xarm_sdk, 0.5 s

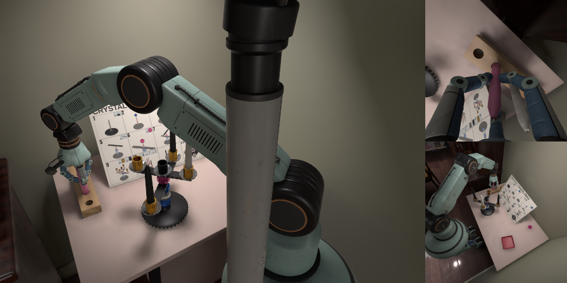R 579 222 100, 0 -1 -100, 100 -6 0, 12, tips 0 -15 145, 11 7 144, -11 7 144. Base. Camera -165 403 769, 54 -59 -59, -70 -71 7
arm.set_servo_cartesian([579.0, 222.0, 100.0, 179.9, 0.7, 86.5])
arm.set_gripper_position(69)
arm.move_thumb(0.0, -15.0, 145.1)
arm.move_index(11.1, 6.7, 144.4)
arm.move_middle(-11.3, 6.9, 144.2)
base.move(0.0, 0.0, 0.0)

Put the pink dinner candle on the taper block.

arm.set_servo_cartesian([578.7, 222.1, 95.0, 179.9, 0.7, 86.5])
arm.set_gripper_position(82)
arm.move_thumb(0.0, -17.2, 145.1)
arm.move_index(13.3, 7.8, 144.5)
arm.move_middle(-13.4, 8.0, 144.3)
